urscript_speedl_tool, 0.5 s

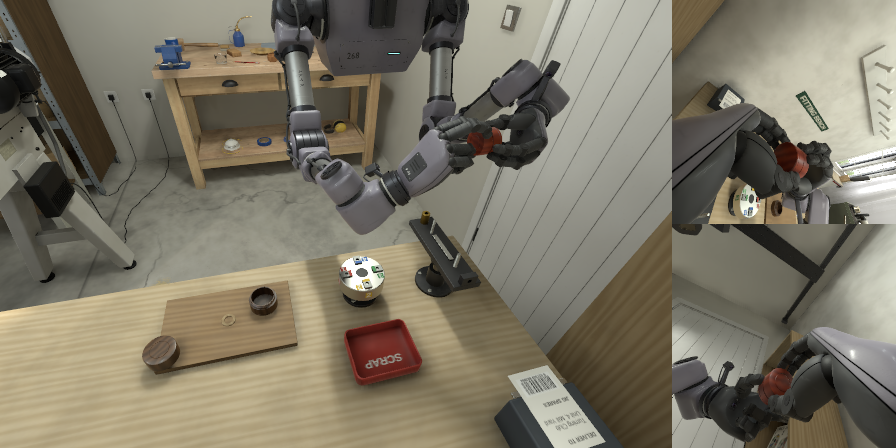R 241 252 513, 95 -4 30, 4 -97 -25, 36, tips 15 22 124, 23 72 125, 5 72 125, -12 43 55, -28 41 50. L 271 251 522, -96 1 -27, -26 -27 93, 36, tips 15 -21 124, 23 -73 125, 5 -72 125, -11 -40 61, -27 -38 55. Base. Camera 600, 1 65 76, 100 -2 0

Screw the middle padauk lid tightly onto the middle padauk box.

speedl(in_tool([0.003, 0.000, 0.000, -0.04, -0.07, 1.65]), a=5) # right
rq_move(200) # right
set_thumb([0.000, 0.000, 0.000]) # right
set_index([0.000, 0.000, 0.000]) # right
set_middle([0.000, 0.000, 0.000]) # right
set_ring([0.000, 0.000, 0.000]) # right
set_little([0.000, 0.000, 0.000]) # right
speedl(in_tool([-0.003, 0.003, 0.002, 0.00, 0.00, 1.66]), a=5) # left
rq_move(199) # left
set_thumb([0.000, 0.000, 0.000]) # left
set_index([0.000, 0.000, 0.000]) # left
set_middle([0.000, 0.000, 0.000]) # left
set_ring([0.000, -0.002, -0.005]) # left
set_little([0.000, -0.004, -0.007]) # left
set_base([0.000, 0.000, 0.000])
